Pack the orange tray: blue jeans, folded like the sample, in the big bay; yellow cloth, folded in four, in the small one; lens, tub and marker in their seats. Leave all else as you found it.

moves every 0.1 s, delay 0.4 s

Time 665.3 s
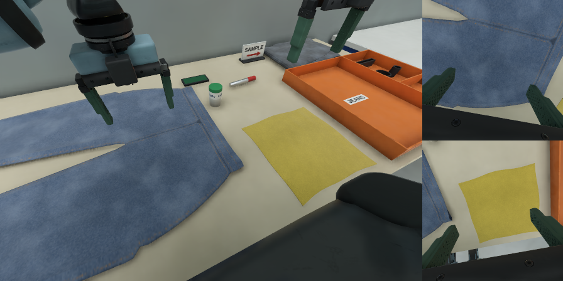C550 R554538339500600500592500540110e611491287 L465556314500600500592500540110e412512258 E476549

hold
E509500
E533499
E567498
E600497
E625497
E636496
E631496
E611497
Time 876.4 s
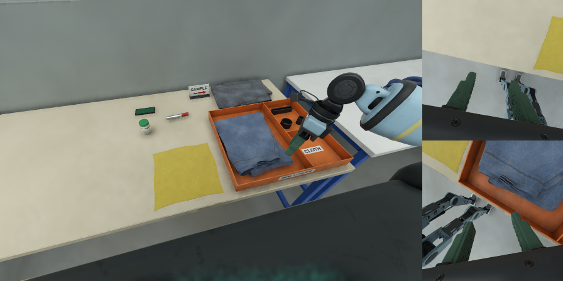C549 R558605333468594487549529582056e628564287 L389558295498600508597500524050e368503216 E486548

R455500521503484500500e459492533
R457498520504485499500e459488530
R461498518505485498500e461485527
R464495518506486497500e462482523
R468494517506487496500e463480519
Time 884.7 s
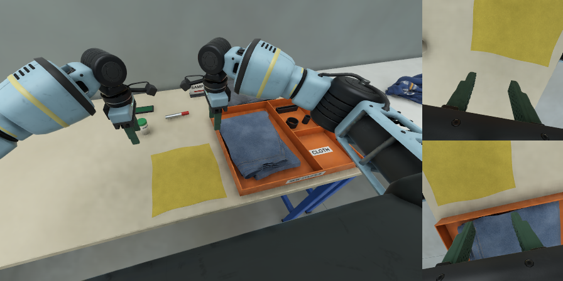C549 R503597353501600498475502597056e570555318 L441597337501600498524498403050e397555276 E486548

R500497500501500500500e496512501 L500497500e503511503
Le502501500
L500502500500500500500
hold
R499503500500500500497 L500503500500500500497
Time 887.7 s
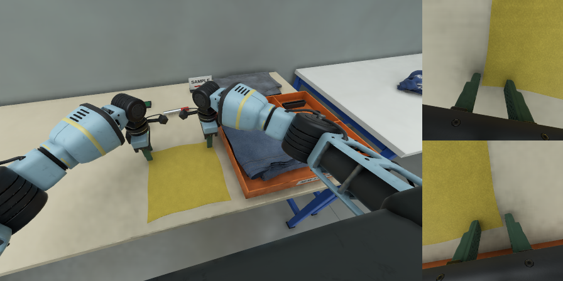C549 R496629360501600497476503597038e555570312 L442630344501600498524498403037e409571275 E486548

R500503500
hold
hold
R500502499500500500496 L500503499500499500496
R501502498501500500491 L500503498500499500491
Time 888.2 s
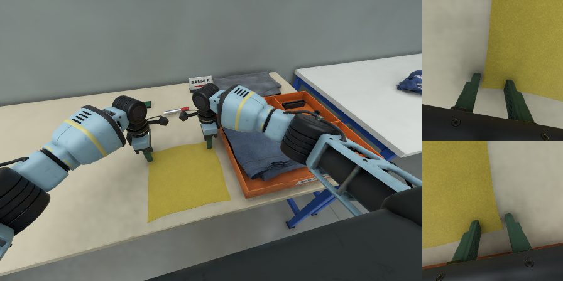C549 R496631360501600497476503597038e555570312 L441631345501600498524498403037e410571276 E486548

R501502497 L500503498
R501503498500500500496 L500503498500500500496
R501503497 L500503497
R501503497500500500495 L500503497500500500496
R501503497 L501503497
R501503498500500500496 L501503497500500500496
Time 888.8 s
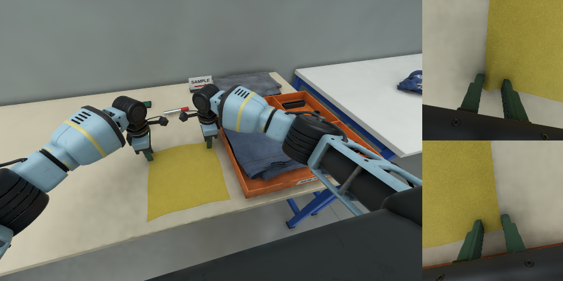C549 R496630359501600498476502597025e556571312 L442631344501600498525497403024e409571275 E486548

R501503498 L500503497
R501503498500500500496 L500503497500500500495
R502503497 L500503497
R502503497499500500497 L500503497500500501497
R501503497 L500503497
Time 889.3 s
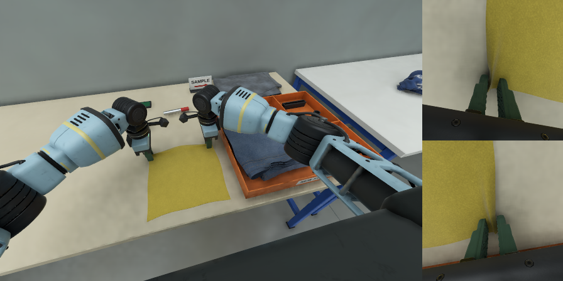C549 R496630358500600498476502597015e558571312 L442630342501600498525498403016e408572274 E486548

R501503498 L500503497
hold
hold
hold
R501503499500500500495
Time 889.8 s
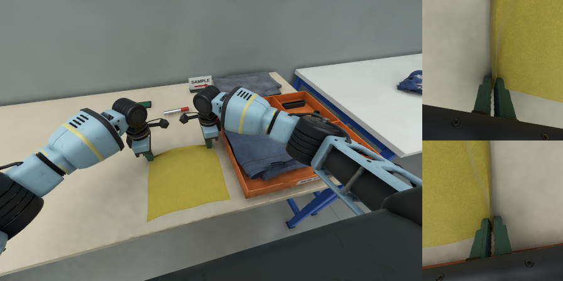C549 R497630356500600498476502597006e559572312 L443630341500600498525498403006e407572274 E486548

hold
hold
hold
hold
hold
hold
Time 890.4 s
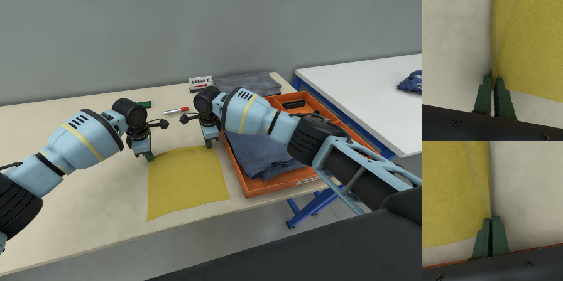C549 R497630356500600498476502597002e559572312 L443630341501600498525498403006e406572274 E486548

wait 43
R501499500501500500500 L500499499500500500500
R501493499502500500500 L500493498502500500500
R501487498503500501500e509493502 L500487497503500501495e490493497
R501483498503500501500 L500484497503500501500
R501484498503500501500 L500484498503500501500
R500486497503500501500 L500486498503500501500
R500489498503500500500 L500489499
R501494500 L501495499501500500500
hold
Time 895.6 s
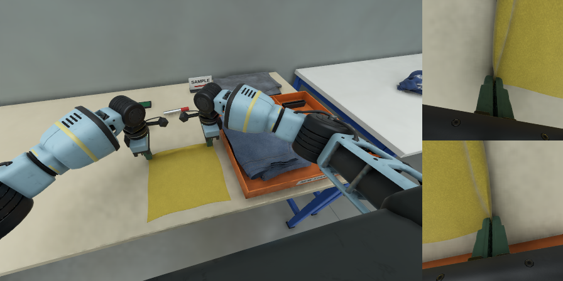C549 R497625355499600502476497597002e564570313 L443625340500600503525503403002e402570272 E486548

L500500500
hold
R501496494502500501500 L501495494503500501500
R504488484506500502500 L504488484507500502500
R506481477509500502500 L506482477509500502500
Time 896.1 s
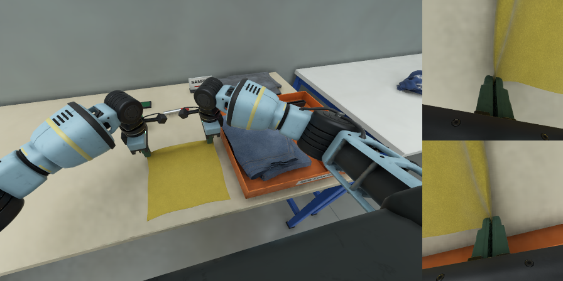C549 R497621354499600505476494597002e565569313 L443621339499600505525505403002e401569272 E486548

R507479474510500502500 L506479474509500502500
R506483476509500502500 L506483476509499502500
R505491479508500502500 L506491479508499502500
R504495481508500502500 L505495481507500502500
R505496481507500502500 L504496482507500502500
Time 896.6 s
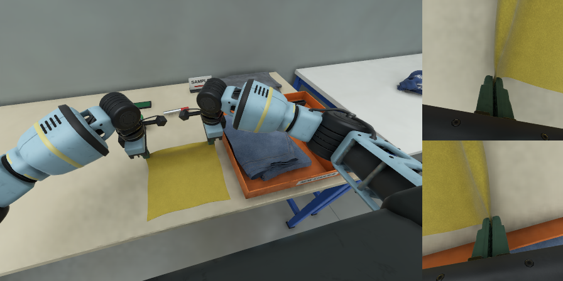C549 R499615348496599516476484596002e575568312 L445615332496599516524516404002e393569267 E486548

R505496481507500502500e512499498 L504496482507500502500e491499493
R504497481507500501500 L505496481507500502500
R505499482508500501500 L505498481508500502500
R505503481508500502500 L506503480508500502500
R505507480508500502500 L506508480508500502500
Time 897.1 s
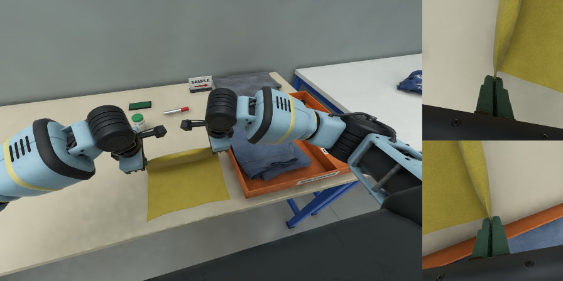C549 R502610336492595530477469592002e583569311 L447611321493595530524531408002e387569262 E486548

R505508479508500502500 L505509480508500503500
R505509480508500502500 L505509480508500503500
R505509480508500501500 L505508480508500502500
R504510481508500501500 L505509481507500502500
R503512484507500502500 L504511484506500502500
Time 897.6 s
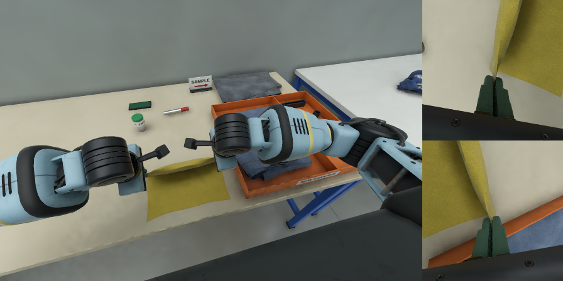C549 R505611326489589544479455586002e588572308 L450611310489589544523546414002e385573258 E486548

R503513487505500502500 L504513487505500502500
R504514488505500501500 L503514488505500501500
R503514488505500501500 L503514488506501501500
R503514488505500501500 L503514488506500501500
R503514489504500501500 L503514489504500501500
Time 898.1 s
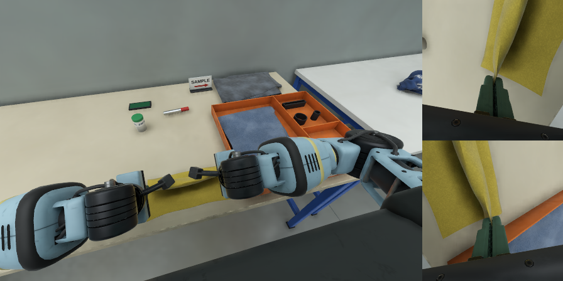C549 R507617316486582556480442579002e589578305 L453616301486582555521557421002e385579255 E486548

R502515491 L502515491
R501512495501500500500e499504498 L501513494
R500507498
hold
hold
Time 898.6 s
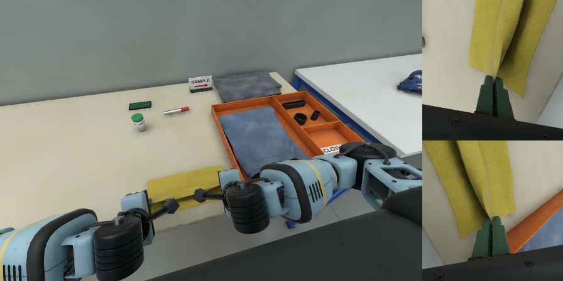C549 R509624310484577562482436574002e590584301 L454624294484576562519564426002e386585251 E486548

hold
R501500500497500499510 L500501500497500499510e500496503
R501500500494500499516 L501501500495500499516e499495503
R501501500493500499500 L500501500494500498500
R501501499493500498500 L500502499493500498500
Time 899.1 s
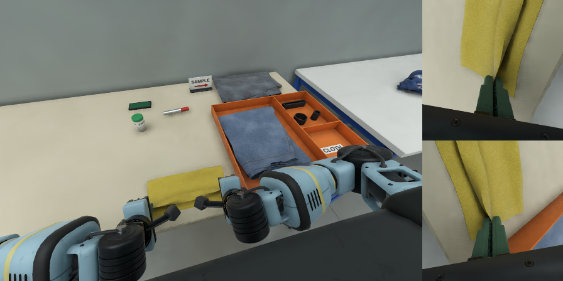C549 R509626309484576563482436574002e590584301 L454626293484577562519564426002e386585250 E486548

R501503498490500497500 L500503499489500498500
R500503498487500497500 L501502498487500497500
R501503498485500497500 L501502498486500496500
R501502497485500496500 L500503498485500496500
R500502497485500496500 L500503497485500496500
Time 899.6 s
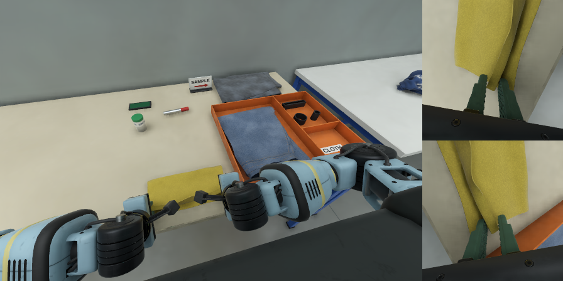C549 R509627308487585552480447582018e590583302 L454628293487585552521553418018e386584251 E486548

R500502497485500497500 L501503497485500496500
R501502497485500497500 L501502497485500496500
R501502497486500497500 L501502496486500497500
R501501493491500498500 L502501493491500498500
R502501489495500499500 L503500489495500499500
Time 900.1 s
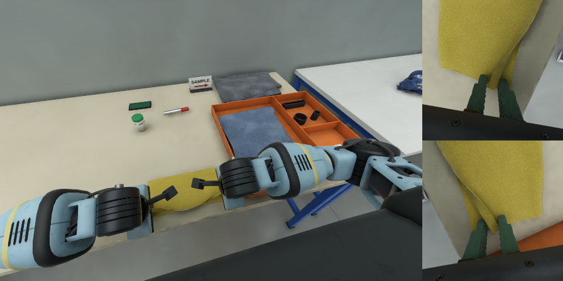C549 R509629307493596527477473593018e590581304 L455629292493596527524528407018e385581253 E486548

R503500487497500499500 L503500487497500499500
R504500487498500499500 L503501487498500499500
R504501487498500499500 L503501488498500499500e499500499
R503501487498500499500 L503501488498500500500e499499500
R503500488498500499500 L503500488498500500500
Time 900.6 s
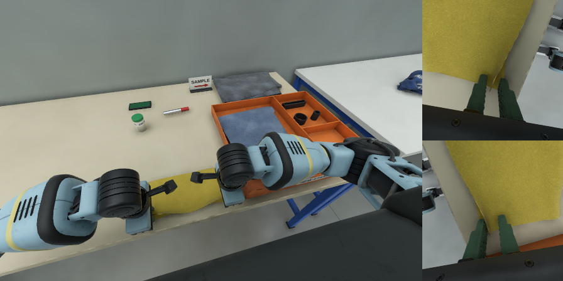C549 R510629303497599511476488596018e589581304 L456629287497599511525512404018e386582253 E486548

R503498489498500500500 L504498488498500499500
R502490493 L502490493
R500480499 L500480499499500500500
R499474503e495485509 L499474503
R500473504499500500507e497479511 L497473504500500500507e497482510
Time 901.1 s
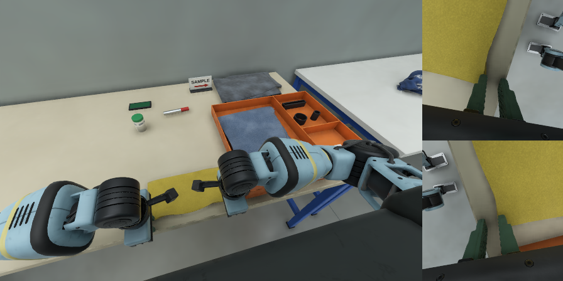C549 R512629296498600508476492597018e590582303 L458629281498600508525508403018e386582253 E486548

R506475509498500499500e504478508 L489475505499500500500e490478503
R512476515498500499509 L479476506497500499512
R515477518497500499500e516479502 L475477507496500499500
R516477517496500499508e517473502 L474478507497500499508
R515476517497500500500e516474501 L474477507497500500500e483473490
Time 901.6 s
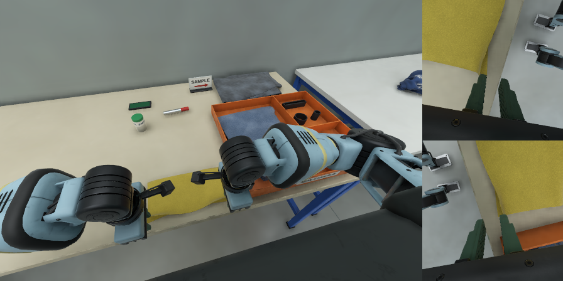C549 R513616297498600506476494597025e590574307 L456616282498600507525507403025e384574256 E486548

R514478517498501500500e514480499 L476478507497500500500e484471491
R509487510498500499500 L485487504
hold
R500500500500500500500 L499500500
hold
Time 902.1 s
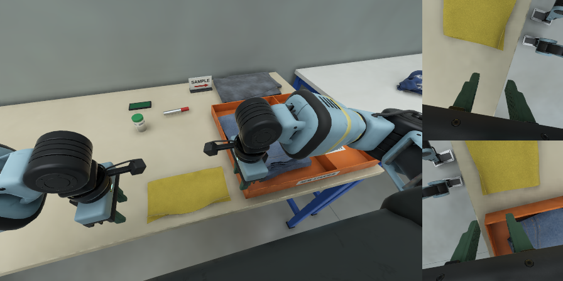C549 R521604307499600501476499597040e598562307 L442604286500600501525501403040e375562250 E486548

hold
B500503500
B500508500
R499500500 B500514500
L499500500 B500519500
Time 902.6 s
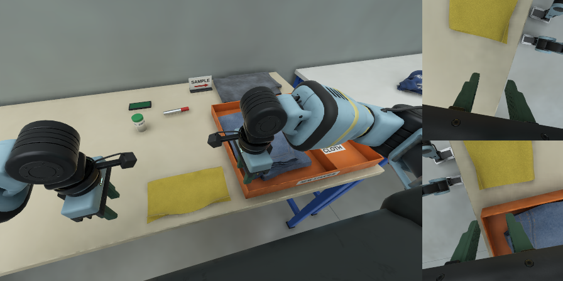C549 R522603308500600500476499597040e599561307 L441603286500600500525500403040e374561249 E486548

L499500500 B500524500
B500528500
B500532501
B500534501
B500536500
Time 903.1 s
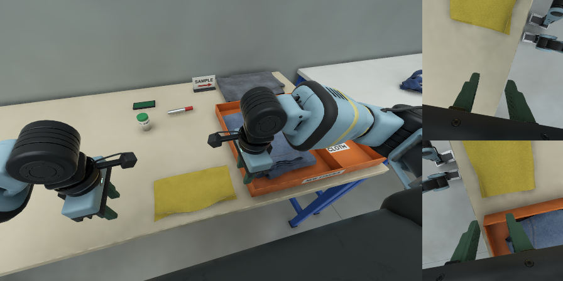C549 R522603308500600500476499597040e598561307 L441603286500600500525501403040e374561249 E486548

B500537500
B500536500
B500535500
B500533500
B500530501
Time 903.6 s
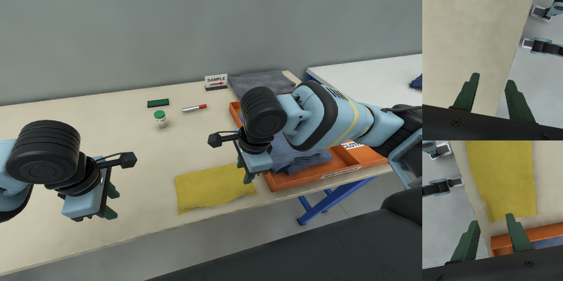C549 R522603308500600500476499597040e599561307 L441603286500600500525501403040e374561249 E486548

B500526501
B500522500
B500517500
B500512500
hold
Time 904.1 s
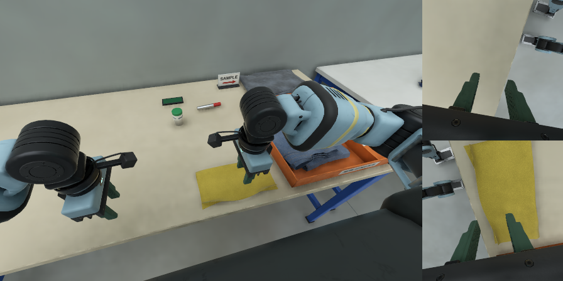C549 R522603308500600501476499597040e599561307 L441603286500600501525501403040e374561250 E486548

hold
hold
hold
hold
R500500500500501500500 L498500500
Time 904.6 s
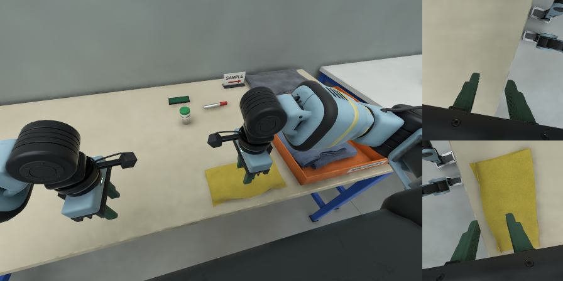C549 R522603308500600501476499597040e599561307 L441603286500600501525501403040e374561250 E486548

R507501504500508500500 L493497499500497500500
R513503507500515500500 L487495498500493499500
R516503508499518500500 L484494497501492499500
R515503508499519501500 L484494497501492499500
R516503509499519501500 L484494497500492499500
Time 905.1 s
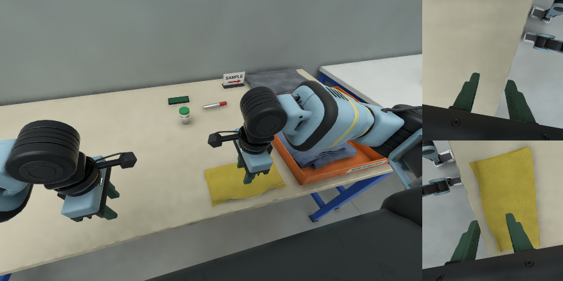C549 R523603308500600500481500598040e600561306 L440603286500600500526500404040e373561248 E486548

R516504509500518500500 L483493497500492499500
R515504509500518500500 L483493497501492500500
R515503509499519500500 L483494497501492500500
R516503509499519500500 L484494498500492499500
R516503508500518500500 L484494498500492499500
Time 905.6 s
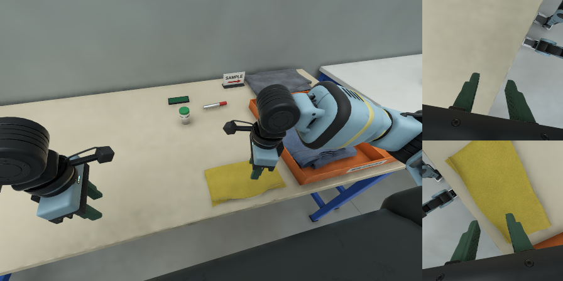C549 R532605313499600499515501599040e608561302 L431599284502600502541501409040e368558240 E486548

R516504508500518500500 L484494497500492499500
R515503509499518500500 L483494497501492499500
R515503509499518501500 L483494498501492500500
R516503509500519501500 L484494498500492500500
R516504508500519500500 L484493497500492499500
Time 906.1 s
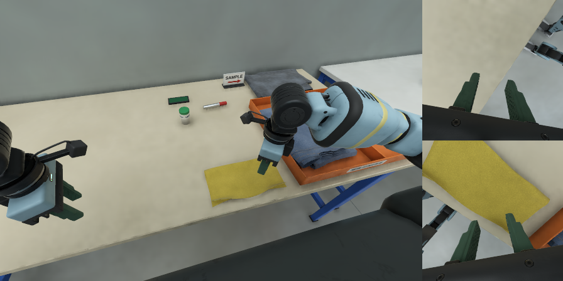C549 R540607317498600499548502588040e615561297 L422596283503600503554501416040e363556231 E486548

R515504508499518500500e510495492 L483493497501492499500
R515503509499518500500 L483494497501492499500
R516503509500519500500 L483494498500492499500
R516504508500519500500 L483494498500492499500
R515504508499518500500 L484494497500492500500
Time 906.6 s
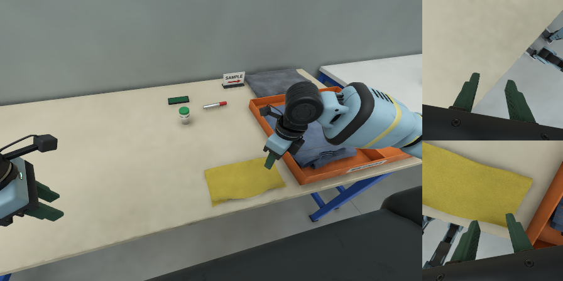C549 R548609322497600498575504566040e620560292 L413593282503600505566501425040e360553223 E486548

R509509505499513500500 L484494497501492500500
R504516502500509500500 L483494498501492499500
R501520501501508500500 L483494498500492499500
R501520500500508500500 L483493497500492499500
R501519500500508500500 L484493497501492499500
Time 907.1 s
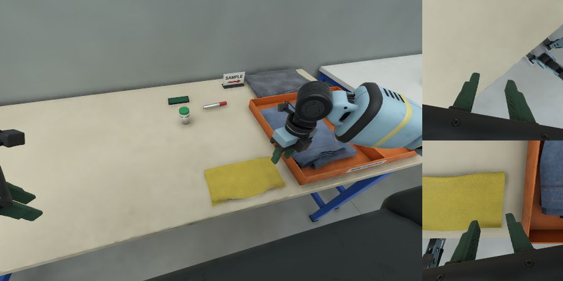C549 R556612326496600498592504539040e624560288 L404589280504600506576501436040e359550215 E486548

R501517500500507500500 L485494498501493500500
R500511500 L491497499500496500500
L496499500
hold
hold
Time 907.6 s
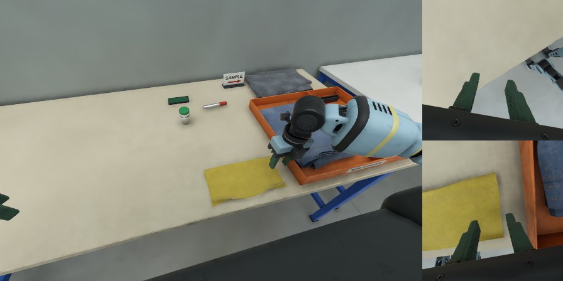C549 R556622326496600499597504525040e624563287 L395586279505600508585500447040e358548208 E486548

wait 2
R501500500 L501500500
hold
L501500500
hold
R500500500500501500500
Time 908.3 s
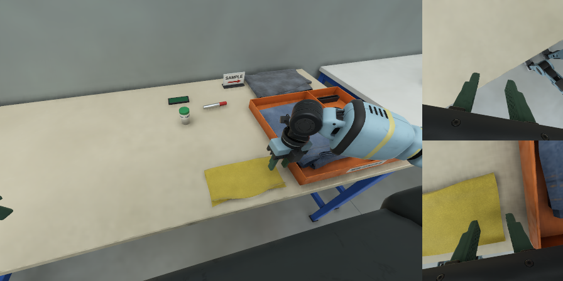C549 R556623326496600499597504525040e625563287 L394586279505600507586500448040e358548208 E486548

hold
R500503500
R500509501500500501500
R499514501
R499515501500500501500
R499512501
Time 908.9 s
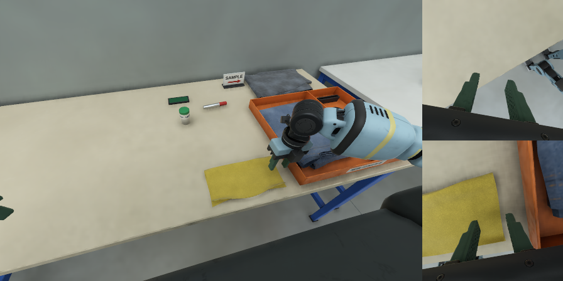C549 R556623327496600499597504524040e625563287 L395586279504600507586500448040e358548208 E486548

R500509501
R500506501
R500505500
R500504500
hold
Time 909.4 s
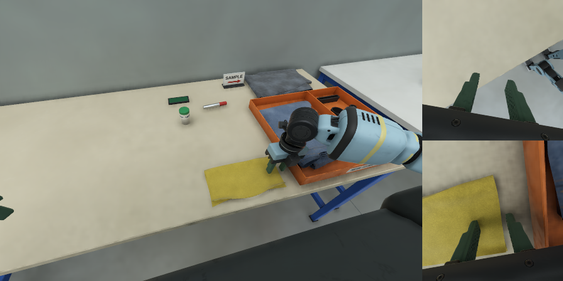C549 R556630327495600498597506524040e624566287 L395586279505600507586500448040e358548208 E486548

hold
R499503499500500501495
R498502499500500501491
R495502498
R495502498499500502495
R495502498
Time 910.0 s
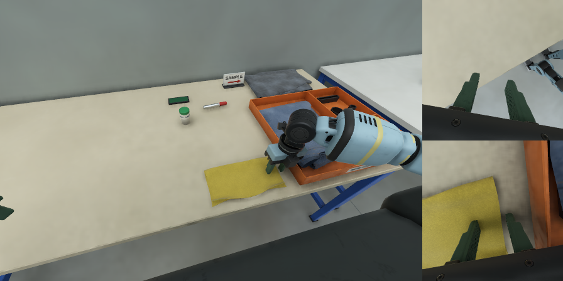C549 R556631327495600499597505524040e624566287 L395586279505600507586500448040e358548208 E486548

R496502499500500502494 L500500500
R495502498500500502500
R495502498499500502495
R495502498499500502500
R495502499499500502494
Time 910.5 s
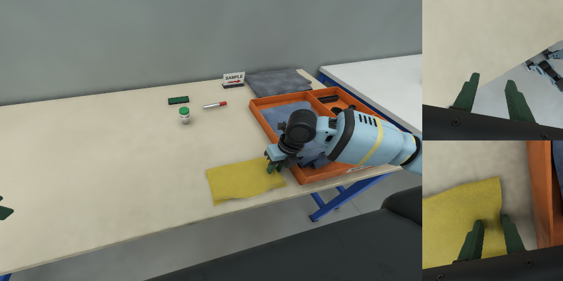C549 R555631327494600499597506524023e624567287 L395586279504600507586500448040e358548208 E486548

R495502499
R497502499500500502496
R496502499
hold
R498503499
